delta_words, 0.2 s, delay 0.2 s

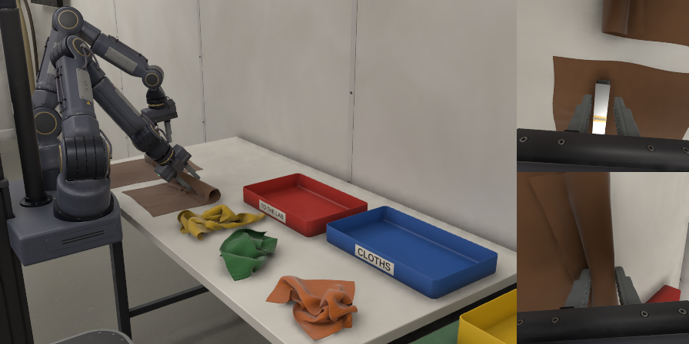R -227 667 1843, 54 76 36, 64 -65 42, 33. L -337 582 2029, 8 100 5, -83 10 -55, 30. Base. Camera 1504, -1 33 94, 100 2 0

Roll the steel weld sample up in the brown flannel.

R right 1 down 5 away 2 tipaway 8 tipright 13 close 6 L right 0 open 1 B500500500
